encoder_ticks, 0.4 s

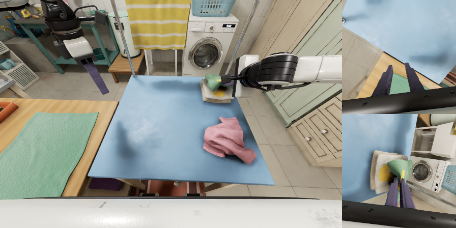R joints 117 54 -124 121 -133 59 -4, 575 -246 911, 74 -3 -67, 67 -2 74, 6. L joints 120 45 -110 92 -70 91 -8, 484 256 956, 0 0 -100, -79 -62 0, 36. Torso joints 267. Base. Head 0 52. Camera 145 0 1229, 61 0 -79, 0 -100 0
3381,2661,640,3429,533,2721,2002,6,3410,2566,799,3099,1257,3088,1954,36,267,0,0,2048,2049,2641

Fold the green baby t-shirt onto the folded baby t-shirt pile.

3347,2663,635,3443,483,2725,2036,5,3410,2566,799,3099,1257,3088,1954,36,267,0,0,2048,2049,2640
